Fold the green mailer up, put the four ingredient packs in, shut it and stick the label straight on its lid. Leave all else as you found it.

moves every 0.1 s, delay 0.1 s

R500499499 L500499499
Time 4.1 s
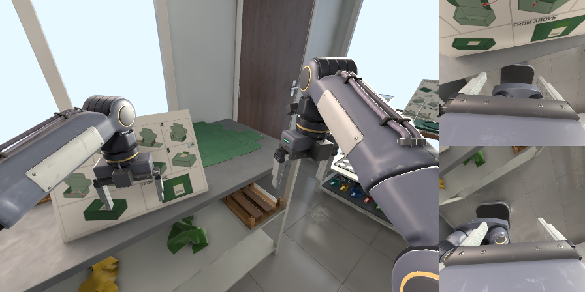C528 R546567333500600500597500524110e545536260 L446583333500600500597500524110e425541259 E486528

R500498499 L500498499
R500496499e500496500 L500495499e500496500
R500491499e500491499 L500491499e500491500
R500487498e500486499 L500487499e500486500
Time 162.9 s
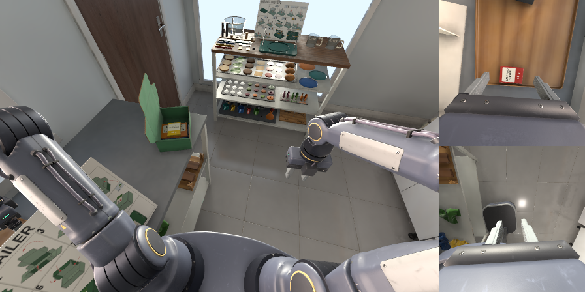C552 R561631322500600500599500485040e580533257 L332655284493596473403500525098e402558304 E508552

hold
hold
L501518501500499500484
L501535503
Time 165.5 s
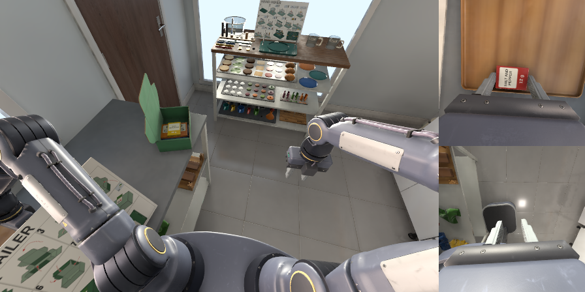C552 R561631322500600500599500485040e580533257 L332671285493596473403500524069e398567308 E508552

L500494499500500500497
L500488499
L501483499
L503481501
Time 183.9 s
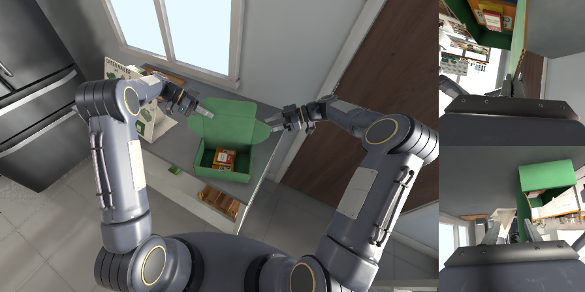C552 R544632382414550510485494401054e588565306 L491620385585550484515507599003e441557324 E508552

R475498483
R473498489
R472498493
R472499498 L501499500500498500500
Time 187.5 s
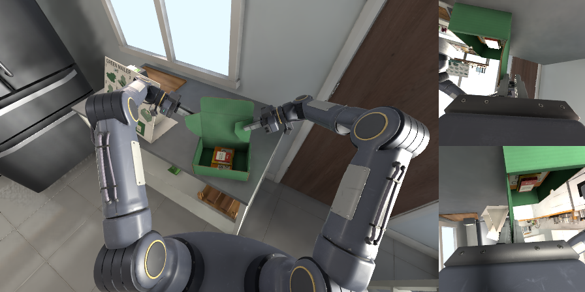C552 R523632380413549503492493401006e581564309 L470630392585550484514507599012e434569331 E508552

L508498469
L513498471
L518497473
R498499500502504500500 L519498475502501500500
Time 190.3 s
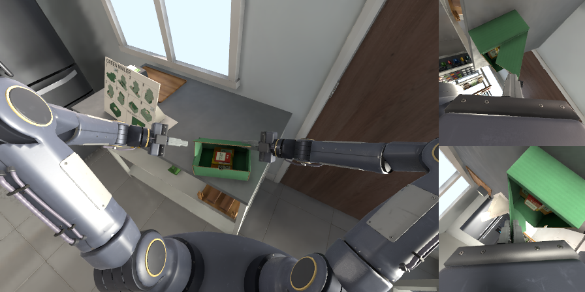C552 R521638363419538544496571430006e605564291 L467628356583552522513444582000e423538292 E508552

R500503497504500499500 L506476491487495513500
R500503497504500499500 L510478492488495513500
R500503497503500500500 L520484493490495512500
R500503498502500500500 L531490493491495510500
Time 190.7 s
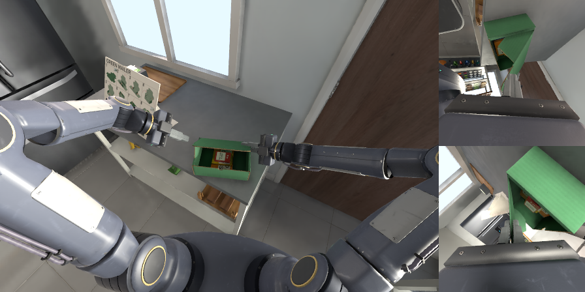C552 R520640362419536547496576435006e609569291 L470617353567572516517465592000e426532277 E508552

R500502498502500500500 L543497493492496509500
L549502493493497508500
R500502499 L552503493493497508500
R500502499501500500500 L553503493493496508500
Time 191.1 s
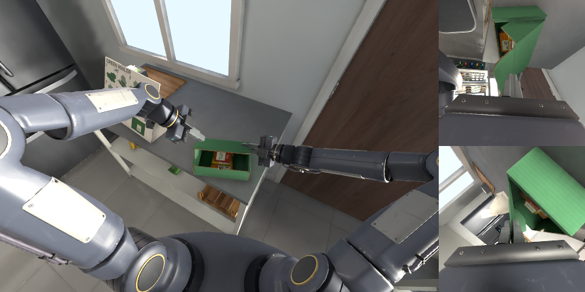C552 R520640362419535547497578437006e611571290 L486616351558581511516476596000e429532279 E508552

L553503494494496508500
R500501499 L550504493494497507500
R500501499500500500500 L543507491496497506500
L531512488498497504500
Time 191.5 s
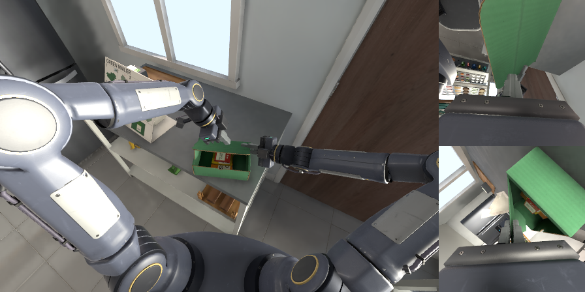C552 R520640362419534548497578438006e611572290 L508618348547588505514487598000e441532287 E508552

L516517484502498502500
R500501499500500500500 L504522483506500500500
L498525487510500499500
L498529492513500498500
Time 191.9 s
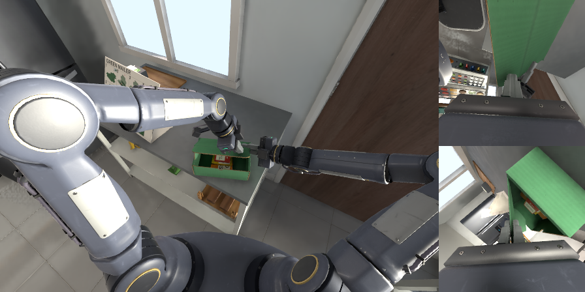C552 R520641361419534548497579439006e612572290 L516625343544590509511485598000e446531287 E508552

L498530501516500498500
L499529508517500498500
R498499498502500501500 L500527512516500499500
R497501496505500501500 L500525514514500499500
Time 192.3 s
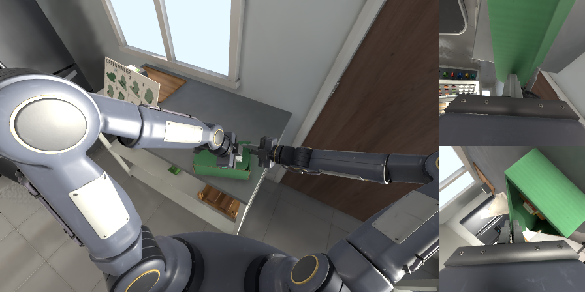C552 R521642362420535548498579439006e612572290 L517636343546584528511464593000e448532288 E508552

R497504494509500501500 L499524510509500499500
R497507492513499501500 L499525505505500500500
R497510490516499500500 L499525502
R498511490516499500500 L498522498
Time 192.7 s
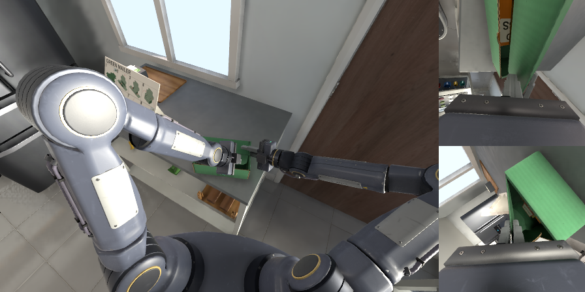C552 R520644361421530553499587450006e620586288 L517645346548578539510450586000e453535296 E508552

R498507492510499500500 L491506490498499501500
R497503494 L484489484496499502500
R497502495 L480474488493499502500
L479469496491499503500
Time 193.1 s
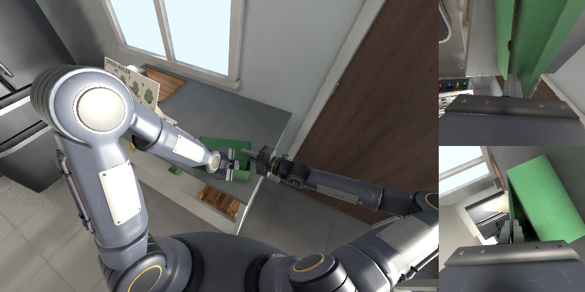C552 R520647359420521557499593464006e626606283 L513647341546581537511454588000e449533292 E508552

L480468504489499504500
L481471510488499505500
L484484518489499504500
L487499524490499504500
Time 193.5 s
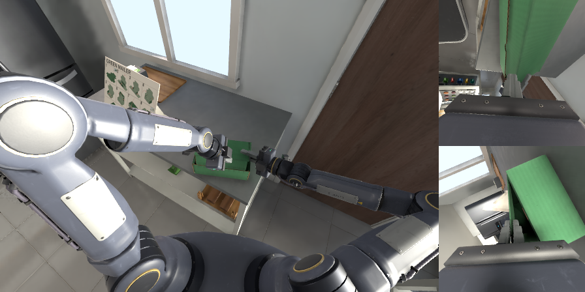C552 R520647359420521557499593464006e627606284 L506636343542587526512467594000e444531285 E508552

L489509528491499504500
L491511527492499503500
L494508517495499502500
hold
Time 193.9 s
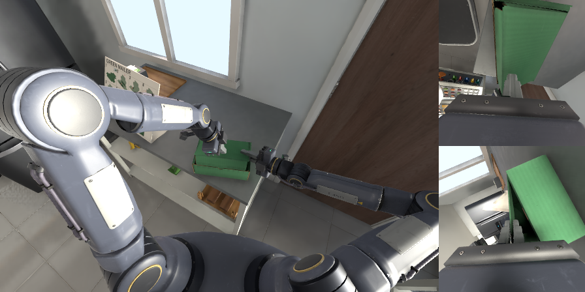C552 R520647359420521556499593464006e627606283 L502637354537592514512481597000e448534294 E508552

L499499499500500500500
hold
hold
hold
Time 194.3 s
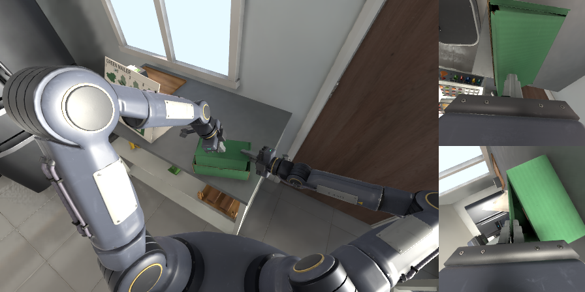C552 R520647359420521556499593464006e626606283 L501638355536592512511482598000e448535296 E508552

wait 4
R499499499500500500500
hold
hold
hold
R499500499500500500516 L496505500500502500500
L494509500500503500500
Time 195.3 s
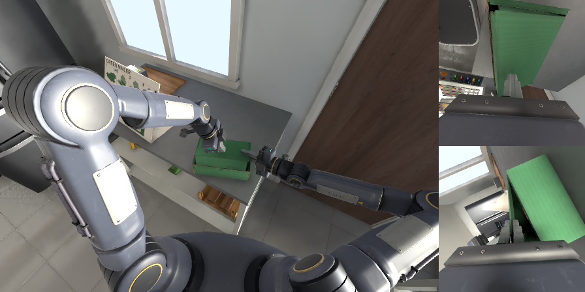C552 R520646359420521556499593464006e626606283 L501639356536592512512482598000e448535296 E508552

L495507499
R501499498 L498502499
R511498490500500499500
R522495482
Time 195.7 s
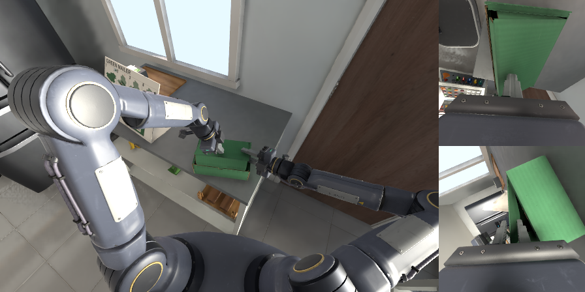C552 R522646357420521556499593464022e627603282 L500641355536592511514483597000e448535297 E508552

R529493477
R529492477 L499501498
R529491477 L499507497
R527492479 L499515495
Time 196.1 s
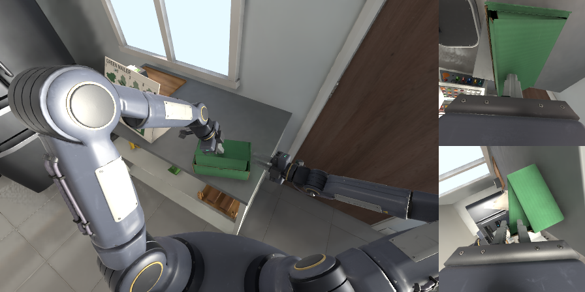C552 R533644349420522556500593464022e627589274 L500641356536592511514482597000e448536297 E508552

R517495486 L498519494
L498519494
L498517495
L499514496
